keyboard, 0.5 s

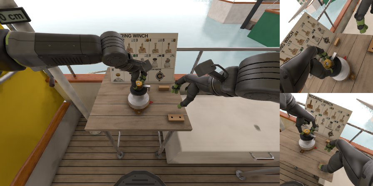R 144 299 252, -34 94 0, -1 0 100, 56, tips 15 11 124, 24 83 126, 6 82 125, -10 40 66, -22 40 59. L -7 325 362, -1 100 0, -55 -1 -84, 38, tips 16 -20 124, 24 -73 126, 6 -73 126, -10 -41 61, -22 -41 55. Base. Head 0 38. Camera 471, 0 74 68, 100 0 0

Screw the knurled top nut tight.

L> a1 r1 w1 i1 q19 x1 thumb 0 0 -1 ring 0 0 4 little -1 -1 2
